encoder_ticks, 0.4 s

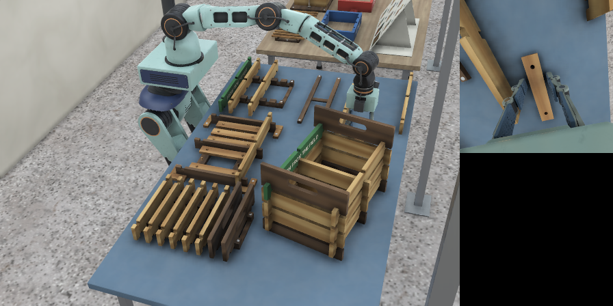R joints 0 76 -20 39 20 67 -99, 718 -84 825, 0 -1 -100, 100 -7 1, 48. Torso joints 373. Base. Camera 898 -1630 1944, -32 73 -61, 93 35 -7
2050,2907,1819,2490,2278,2816,918,48,373,0,0,2048

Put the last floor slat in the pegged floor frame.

2050,2911,1820,2490,2278,2811,918,48,373,0,0,2048
